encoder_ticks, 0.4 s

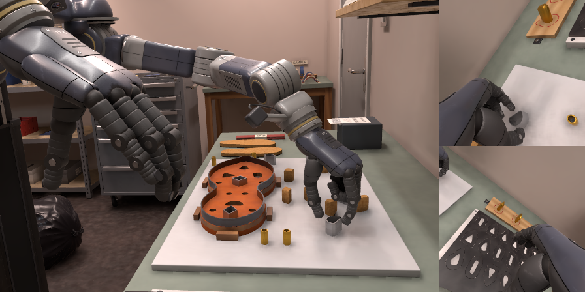R joints 85 69 -48 103 71 -97 2, 418 -443 215, 0 0 -100, 100 0 0, 96, tips 15 -12 123, 21 106 124, 4 106 125, -13 107 122, -28 104 102. L joints -5 78 -84 49 58 -54 32, 632 -116 45, 0 0 -100, -88 47 0, 18, tips 15 -24 124, 15 -71 125, 7 -43 74, -10 -40 66, -21 -39 60. Torso joints 572. Base. Camera 593 -780 331, -20 95 -24, 98 20 -6
3015,2833,1503,3216,2860,949,2071,96,15,-12,123,21,106,124,4,106,125,-13,107,122,-28,104,102,1993,2935,1090,2604,2713,1438,2415,18,15,-24,124,15,-71,125,7,-43,74,-10,-40,66,-21,-39,60,572,0,0,2048

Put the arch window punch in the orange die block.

3015,2833,1503,3216,2860,949,2071,96,15,-12,123,21,106,124,4,106,125,-13,107,122,-28,104,102,1990,2926,1089,2597,2707,1448,2414,11,15,-28,124,15,-64,126,6,-43,74,-10,-39,65,-21,-39,59,572,0,0,2048
